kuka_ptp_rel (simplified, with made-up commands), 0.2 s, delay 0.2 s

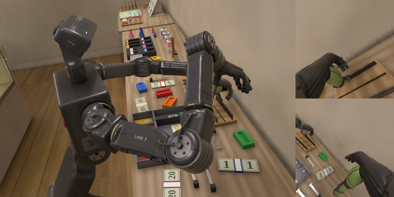R joints 107 61 -67 109 -97 98 -134, 458 -283 382, 0 0 -100, 100 0 0, 96, tips 15 -12 123, 21 106 124, 4 106 125, -13 107 122, -28 104 102. L joints 76 11 -79 49 52 -50 34, 710 59 84, 8 -2 -100, -98 20 -9, 20, tips 15 -29 124, 24 -64 125, 6 -64 126, -10 -40 66, -21 -39 60. Torso joints 454. Base. Camera -1 -879 847, 25 81 -53, 92 -37 -12

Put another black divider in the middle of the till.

L: PTP_REL {A1 -1.00, A2 -0.51, A3 0.07, A4 -1.18, A5 -0.36, A6 1.31, A7 -0.14}
